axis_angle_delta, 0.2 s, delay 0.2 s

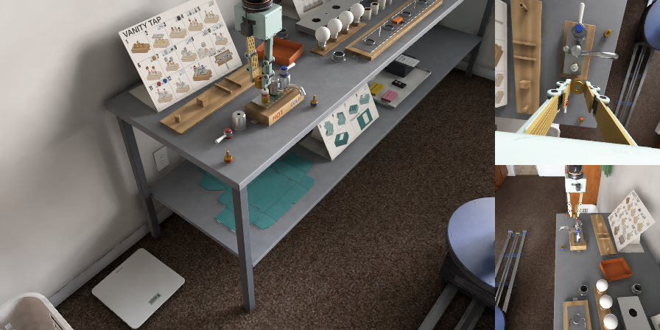R 830 532 983, 0 0 -100, -100 0 0, 36. Base. Camera -37 1519 1842, 50 -52 -69, -75 -66 -5

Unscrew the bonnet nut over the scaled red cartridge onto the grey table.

position: -3.7 9.4 -1.1; rotation: 0.30 -0.91 0.29 0.1; gripper: 2.7
base: 0.0 0.0 0.0
